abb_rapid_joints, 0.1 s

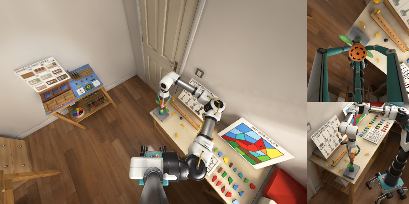R joints 93 35 -86 90 -88 95 5, 533 -85 298, 0 0 -100, -63 -77 0, 55, tips 0 -34 199, 29 17 199, -29 17 199. Torso joints 418. Base. Camera 53 -6 1156, 49 1 -87, 2 -100 0
MoveAbsJ [93.4,34.6,-86.1,90.2,-87.9,95.3,5.2], vmax, fine, tool0;
g_MoveTo 54.9;
Set_thumb [0.0,-34.3,198.6];
Set_index [29.1,16.8,198.6];
Set_middle [-29.3,16.8,198.6];
Set_torso [418.1];
Set_base [0.0,0.0,0.0];

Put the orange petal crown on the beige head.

MoveAbsJ [92.7,34.5,-86.5,90.4,-88.5,94.7,6.0], vmax, fine, tool0;
g_MoveTo 40.0;
Set_thumb [0.0,-24.7,196.8];
Set_index [16.5,9.7,195.6];
Set_middle [-16.9,9.5,195.7];
Set_base [0.0,-0.2,0.0];
